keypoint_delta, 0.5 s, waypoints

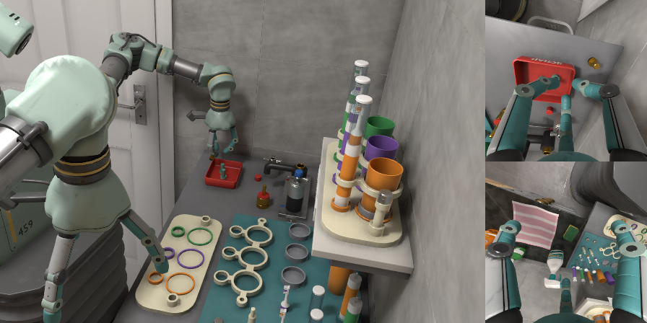R -158 445 434, 0 100 0, 37 0 93, 142, tips 0 -82 147, 71 41 147, -71 41 147. L -24 765 1283, 2 100 2, -50 -1 87, 24, tips 0 20 147, 18 -10 147, -18 -10 147. Base. Camera 841, 3 53 85, 100 -7 0

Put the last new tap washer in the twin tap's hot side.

R500500501500500499500499499 L465513549508498513513499505t500500500i500500500m500500500 B500500500
